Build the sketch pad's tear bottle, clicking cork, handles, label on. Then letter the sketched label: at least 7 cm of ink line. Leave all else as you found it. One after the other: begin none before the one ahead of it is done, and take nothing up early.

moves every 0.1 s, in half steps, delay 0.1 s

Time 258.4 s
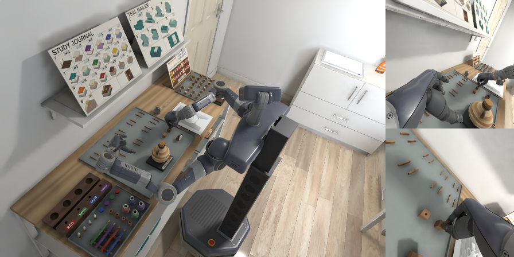C545 R511813564507599515413498549000t515539624i517551625m506544569r490541561l479540555e584758603 L459768479559563550555514418059t515503624i515403626m506456574r490459566l479460559e510773416

R496454451500504494500
R493458421500506492500
R489458404501506490500e432474423
R489458401502508489500e434468412
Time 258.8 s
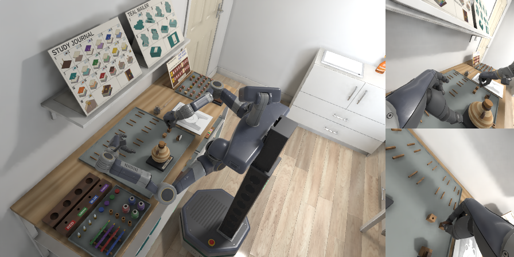C545 R510803551512598514415503552000t515539624i517551625m506544569r490541561l479540555e576754596 L459767479559563550555514418059t515503624i515403626m506456574r490459566l479460559e510774416

R490456403501508490500
R493458403501506490500
R492456404501506490500
R491458406501506490500e469466397
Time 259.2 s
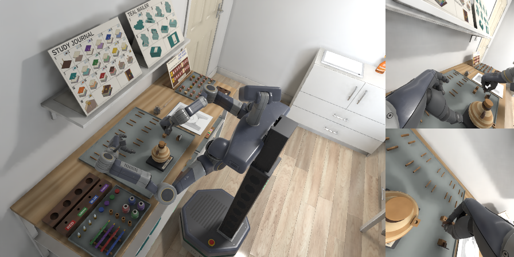C545 R507794530521597514418509556000t515539624i517551625m506544569r490541561l479540555e563748576 L459767479559563550555514418059t515503624i515403626m506456574r490459566l479460559e510773416

R493466418500506492500e479456403
R496478435500506494500
R498498463500504497500
R499514486
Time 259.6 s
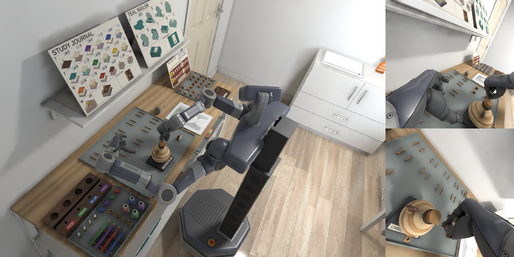C545 R506788513527595514421514560000t515539624i517551625m506543569r490541561l479540555e558742556 L459767479559563550555514418059t515503624i515403626m506456574r490459566l479460559e510773416

R501514499
hold
hold
hold
R504498501501498511500
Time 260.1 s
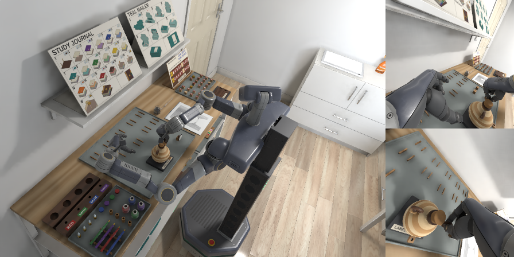C545 R505790512527595513422514560000t515539624i517551625m506543569r490541561l479540555e558743553 L459767479559563550555514418059t515503624i515403626m506456574r490459566l479460559e510773416

R506498503501496523500
R507498504502496528500
R506498503501496525500
R504498501502498515500
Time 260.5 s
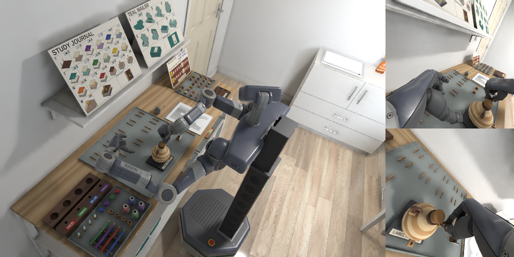C545 R505790512514598515419503559000t515539624i517551625m506543569r490541561l479540555e558743558 L459767479559563550555514418059t515503624i515403626m506456574r490459566l479460559e510773416

hold
hold
hold
R501502501499504499500
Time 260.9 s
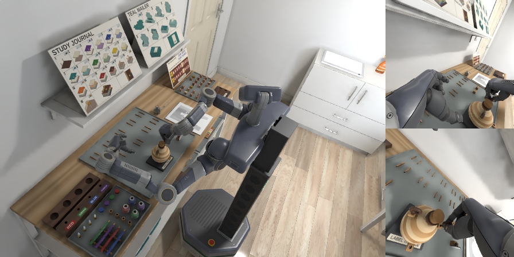C545 R505790513507598516419496558000t515539624i517551625m506543569r490541561l479540555e559743559 L459767479559563550555514418059t515503624i515403626m506456574r490459566l479460559e510773416

R500506500500506497500
R500504500501504499500
hold
hold
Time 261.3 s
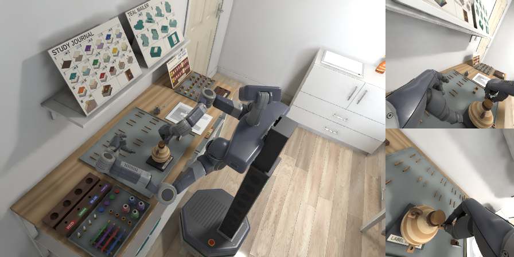C545 R505791512509598516420497560000t515539624i517551625m506543569r490541561l479540555e558744558 L459767479559563550555514418059t515503624i515403626m506456574r490459566l479460559e510773416

hold
R504506501e500496497
R504510501
hold
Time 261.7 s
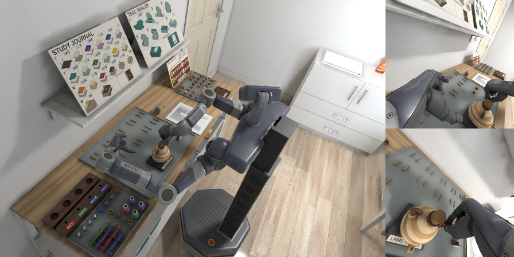C545 R505792513509598516420497560000t515539624i517551625m506543569r490541561l479540555e558743558 L459767479559563550555514418059t515503624i515403626m506456574r490459566l479460559e510773416

hold
R503500500
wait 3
R501506501t501506498i501494498m500500499r500500499l500500499
R501512501t501507498
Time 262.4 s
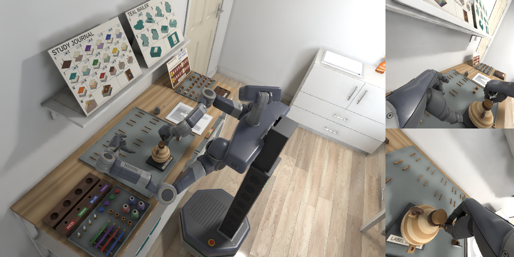C545 R505793513509598516420497560000t515539624i517551625m506544569r490541561l479540555e558743558 L459767479559563550555514418059t515503624i515403626m506456574r490459566l479460559e510773416

R503516500m500501498r500501498
R504520501
R504526501i501494498
R503528500l500501499
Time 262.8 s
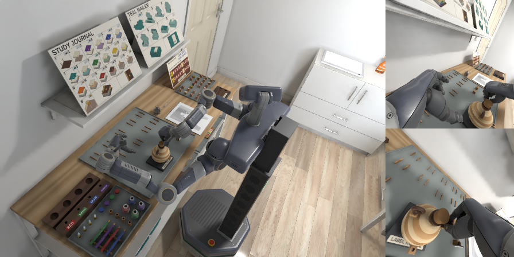C545 R505795513508598516420496560000t514540624i517550625m506544567r490542559l478540554e558745558 L460767479559563550555514418059t515503624i515403626m506456574r490459566l479460559e510773416

R503528500
hold
hold
hold
R503528503
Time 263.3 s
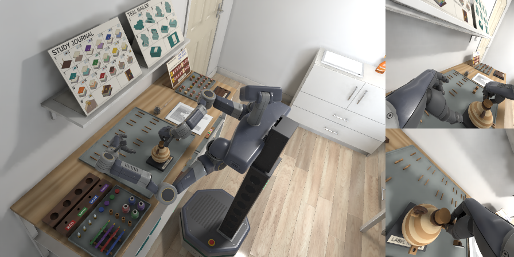C545 R505795512508598516420496560000t512540623i516553626m506545567r490542559l478541553e558745558 L460767479559563550555514418059t515503624i515403626m506456574r490459566l479460559e510773416

R503530503
hold
hold
hold
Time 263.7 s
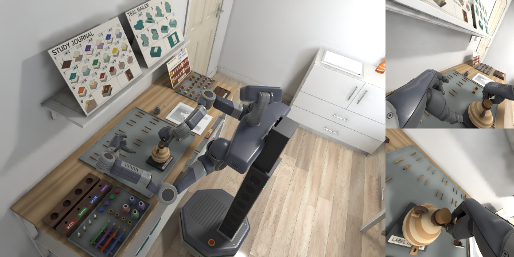C545 R504796512508598516420496560000t511540623i516554626m506545567r490542559l478541553e558746558 L460767479559563550555514418059t515503624i515403626m506456574r490459566l479460559e510773416

hold
R507504501
R507488501
R504480501
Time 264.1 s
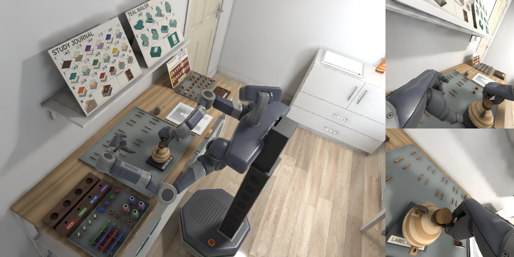C545 R504796513508598516420497560000t511535625i516554626m506544567r490542559l478541553e558746558 L459767479559563550555514418059t515503624i515403626m506456574r490459566l479460559e510773416

R504476501
R506484500t500508498
hold
hold
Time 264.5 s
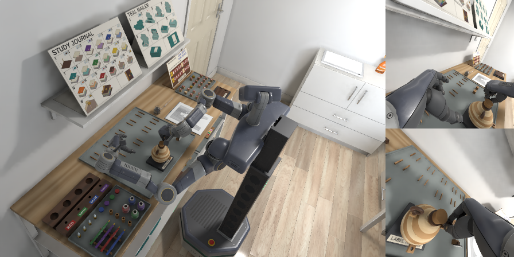C545 R505793513509598516420497560000t514539624i517550625m506544567r490542559l478541553e558744558 L459767479559563550555514418059t515503624i515403626m506456574r490459566l479460559e510773416

R501498501t499506498
Rt499504499i501495499
R503502500t500501500i500498500
R504504501t500499500i500501500
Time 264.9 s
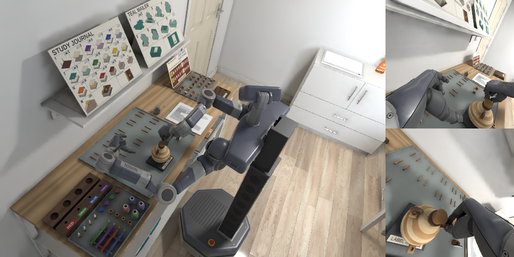C545 R505793513509598516420497560000t514539625i517550625m506544567r490542559l478541553e558744558 L459767479559563550555514418059t515503624i515403626m506456574r490459566l479460559e510773416

R504504501t500498500i499503501
Rt500497499i499504500
R503496500t500496500i499504500
R503490500t501491500i499511500m500499503r500499503l500500502e500490494
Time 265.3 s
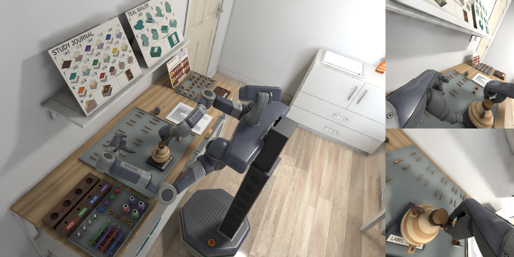C545 R505794513509598516420497560000t514537624i516553626m506544567r490542559l478541553e558745558 L459767479559563550555514418059t515503624i515403626m506456574r490459566l479460559e510773416

R503480500t501494500i499510500m500499505r500498503l500500503e501484496
R503474500r500498504l501498505
R503470500m500499503r500499503l501498503
R503470500m500500502l501499503
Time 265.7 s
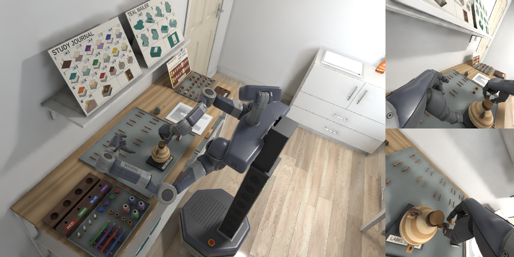C545 R505789513509598516420497560008t515530624i516562625m506544571r490540563l479540557e558742558 L459767479559563550555514418059t515503624i515403626m506456574r490459566l479460559e510773416

R504482501m500500502r500500502
Rl500500501
R501498501m500500501r500500502
Rm500500501
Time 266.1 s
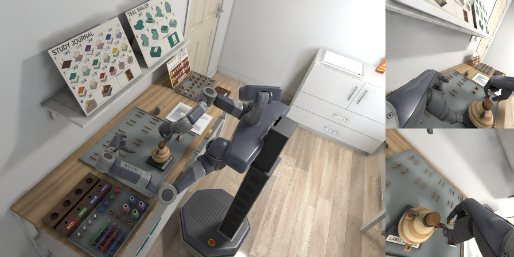C545 R505786513509598516420497560008t515530624i515563625m506543573r490540565l479539559e559741558 L459767479559563550555514418059t515503624i515403626m506456574r490459566l479460559e510773416

R503496500t500502500i500498500
R507486504499500501500t500504499i500496499m500500499r500501499
R514476515496498502500t500502500i500498500m500501500r499500500
R529482542490494508500t500503499i500497499
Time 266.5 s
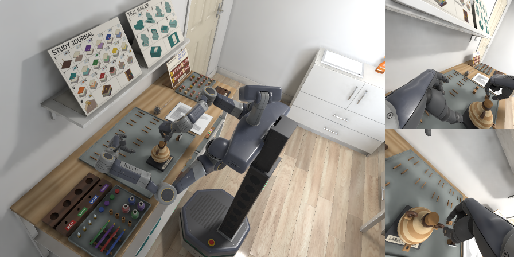C545 R505784513508599515420497560004t515532624i516561625m506543574r490540566l479539559e559740558 L459767479559563550555514418059t515503624i515403626m506456574r490459566l479460559e510773416

R546500568484490512500t500499501i500501501m500500501r500500501e536502613
R555524579480490514500t500502499i500497499m500499500r500500499e549520628
R557544578480490514500t501503499i501496499m500500497r500500497l500500498e561538624
R555558573481490512500t500499500i500501500m499500500r500501500l500500501e571546615
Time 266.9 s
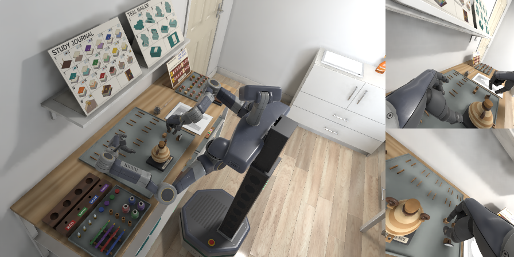C545 R514787527498600503416497555003t515534624i516559625m506543574r490540566l479539559e566741580 L459767479559563550555514418059t515503624i515403626m506456574r490459566l479460559e510773416

R552562571484490512500t500498501m500500501r500500501l500500501
R549562568484490512500m500500502
R546558563485492511500
R537544549488494508500e585542558
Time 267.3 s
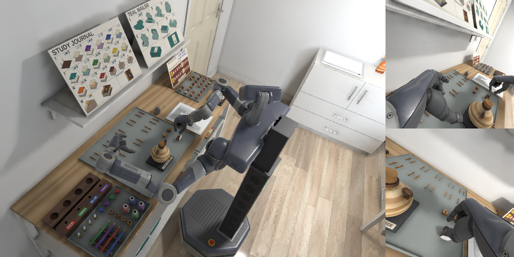C545 R525800542489599490413495549005t515532624i516561625m506544574r490540566l478539560e584753603 L459767479559563550555514418059t515503624i515403626m506456574r490459566l479460559e510773416

R524528533492496506500
R514512515
hold
hold
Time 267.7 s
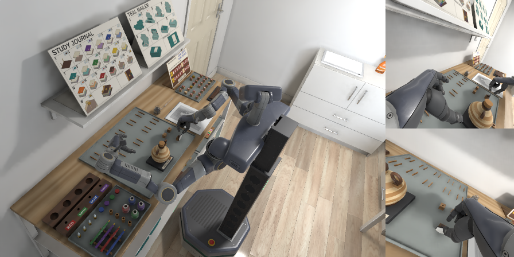C545 R529805547485598484412494547005t515532624i516561625m506544574r490540566l478539560e598760612 L460767479559563550555514418059t515503624i515403626m506456574r490459566l479460559e510773416

hold
R503512503
R503526503499500499500
R504530501
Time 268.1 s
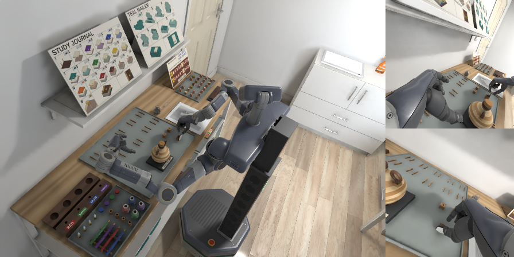C545 R529807548486598484412495547005t515532624i516561625m506544574r490540566l478539560e598760612 L459767479559563550555514418059t515503624i515403626m506456574r490459566l479460559e510773416

R501526501
R503524500
R503520500
hold
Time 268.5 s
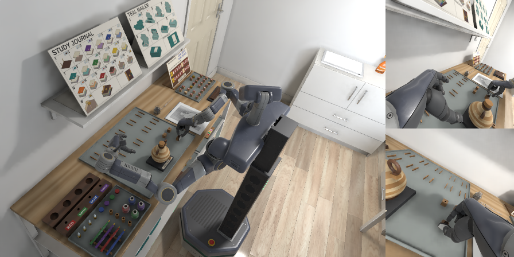C545 R529813547486598484412496547005t515532624i516561625m506544574r490540566l478539560e599764612 L459767479559563550555514418059t515503624i515403626m506456574r490459566l479460559e510773416

R501502501499500501500
hold
hold
Rt500504500i500497500
Rt500505500i500496500
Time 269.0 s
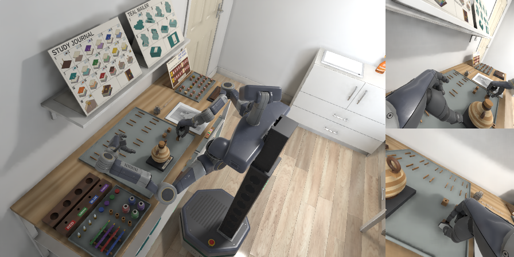C545 R529814548486598483412495547005t515532624i516561625m506544574r490540566l478539560e599765612 L459767479559563550555514418059t515503624i515403626m506456574r490459566l479460559e510773416

Ri500496500
Rt500504500i501496500
Rt500504500i501496500
Rt500504500i501496500
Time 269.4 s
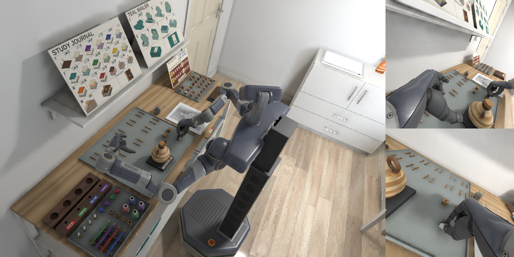C545 R529814548486598483412495547000t515537624i516557625m506544574r490540566l478539560e599765612 L459767479559563550555514418059t515503624i515403626m506456574r490459566l479460559e510773416

Rt500504500i500495500
Rt500502499i500498499
Rt501506497i501494497m500500497r500501498l501500498
Rt500507497i501493496r500500497
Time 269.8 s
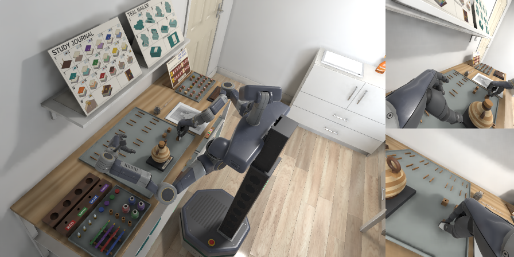C545 R529814548486598483412495547000t515539625i516554626m506544574r490540566l478539560e599765612 L459767479559563550555514418059t515503624i515403626m506456574r490459566l479460559e510773416

Rt501511497i502492497m500500497l501500497
Ri501491498m500500497r500500497
Rt501509498m500500497r500500497l501500497
Ri501490497m500500497
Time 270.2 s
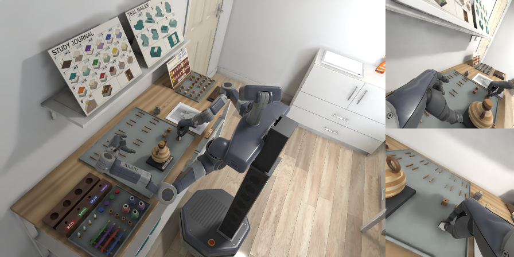C545 R529814548486598483412495547000t515541624i517554626m506544571r490540563l479539557e599765612 L459767479559563550555514418059t515503624i515403626m506456574r490459566l479460559e510773416

Rm500500497r500500497l500500498
Rm500500497l500500498
hold
R503494500m500501498r500501498l500501498e499490501
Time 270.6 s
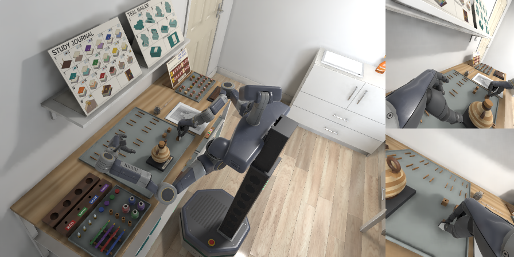C545 R529814548486598483412495547000t515540625i516553626m506544567r490540560l479539554e599765612 L459767479559563550555514418059t515503624i515403626m506456574r490459566l479460559e510773416

R503486500
R504472498
R503458497m500500499r500502499l500501499
R500456479
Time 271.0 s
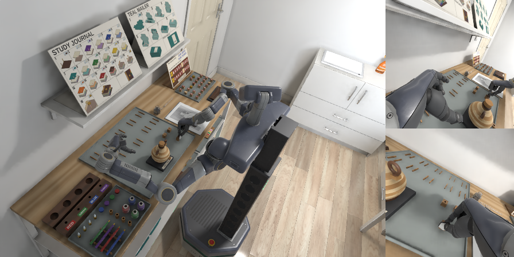C545 R529811548486598483412495547000t515540625i516553626m506545565r490541558l479540552e599763612 L459767479559563550555514418059t515503624i515403626m506456574r490459566l479460559e510773416

R497464449501502501500e442476469
R494472422502504504500e417476449
R491476406502504504500
R490476397502504504500
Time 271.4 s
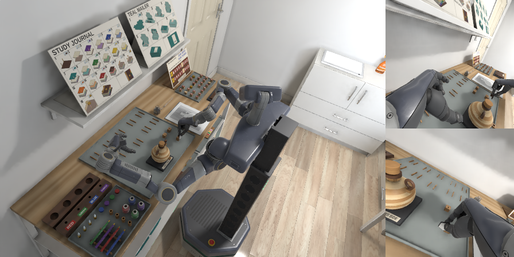C545 R528803538484597484413494548000t515540625i516553626m506545564r490542557l478541552e588758606 L459767479559563550555514418059t515503624i515403626m506456574r490459566l479460559e510773416

R491476396502504504500e410484406
R493476397502504504500e424482402
R493476397502504504500e433484392
R492482407502504504500e450488406
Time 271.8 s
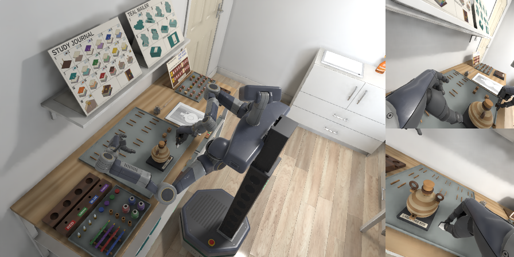C545 R525798515481597486414491551000t515540625i516553626m506545564r490542557l478541552e568755586 L459767479559563550555514418059t515503624i515403626m506456574r490459566l479460559e510773416

R492490428500502506500
R491502459
R488512486
R492516500
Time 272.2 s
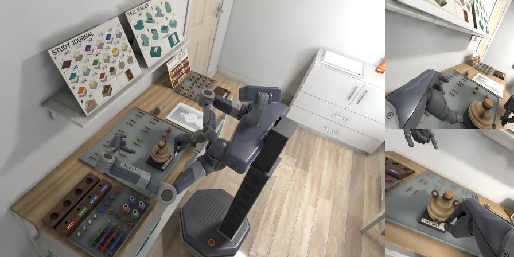C545 R522796499478597487416488552000t515540625i516553626m506545564r490542557l478541552e560753569 L459767479559563550555514418059t515503624i515403626m506456574r490459566l479460559e510773416

hold
R501502501
hold
hold
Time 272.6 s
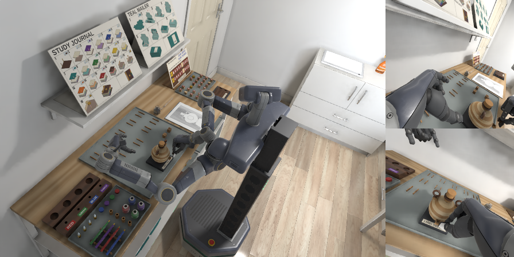C545 R521798499478597487416488552000t515540625i516553626m506545564r490542557l478541552e560755569 L459767479559563550555514418059t515503624i515403626m506456574r490459566l479460559e510773416

R497500495
R491500486501502501500
R490502481
R489504482501502501500
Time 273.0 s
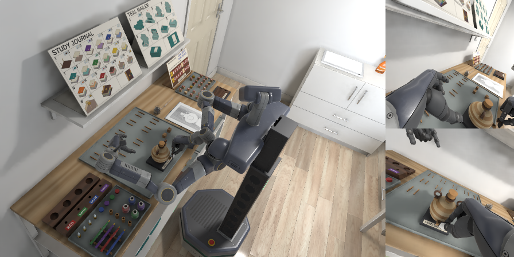C545 R519798498478597488416487553000t515540625i516553626m506545564r490542557l478541552e559755567 L459767479559563550555514418059t515503624i515403626m506456574r490459566l479460559e510773416

R489506488
R491506495
hold
hold
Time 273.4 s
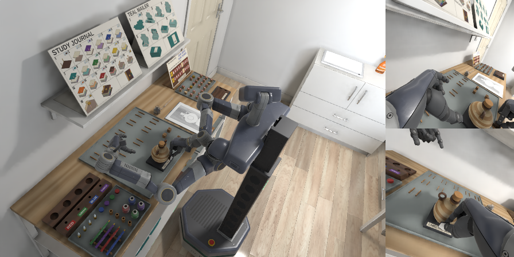C545 R516800495477597489416487553000t515540625i516553626m506545564r490542557l478541552e558756564 L459767479559563550555514418059t515503624i515403626m506456574r490459566l479460559e510773416

hold
R503504500e499496499
R503508500
R503506500
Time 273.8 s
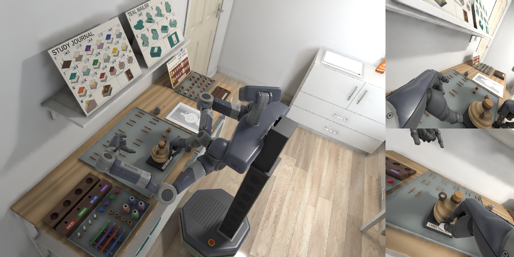C545 R516800495477597489416487553000t515540625i516553626m506545564r490542557l478541552e558755564 L459767479559563550555514418059t515503624i515403626m506456574r490459566l479460559e510773416

hold
hold
R503506500t501510497i502489496
R503514500t502516494i503484493
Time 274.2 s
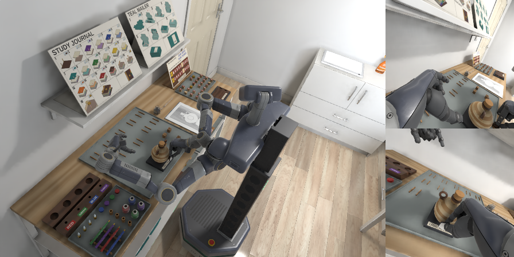C545 R516801495477597489416487553000t515540625i516553626m506545564r490542557l478541552e558756564 L459767479559563550555514418059t515503624i515403626m506456574r490459566l479460559e510773416

R503518500t502519493i504481492
R503522503m500500499r499500499
R503530503r499501499l500501499
R501536501
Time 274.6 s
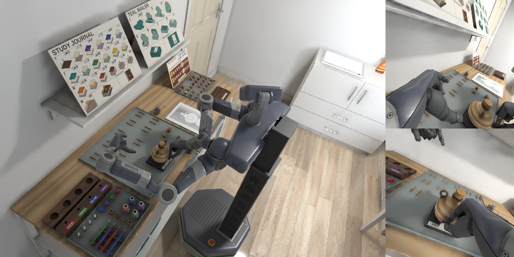C545 R516803495476596488417485553000t515540625i516552626m506545564r490542557l478541552e558757564 L460767479559563550555514418059t515503624i515403626m506456574r490459566l479460559e510773416

R501534501
hold
hold
hold
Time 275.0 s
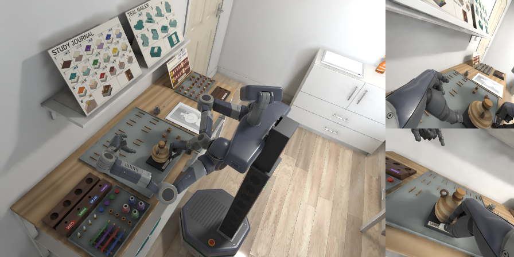C545 R516804495475596488417485553000t515539625i516552626m506545563r490543556l478542551e559758564 L460767479559563550555514418059t515503624i515403626m506456574r490459566l479460559e510773416

R501516501
R501502501e500492503
R501494501
R503488503
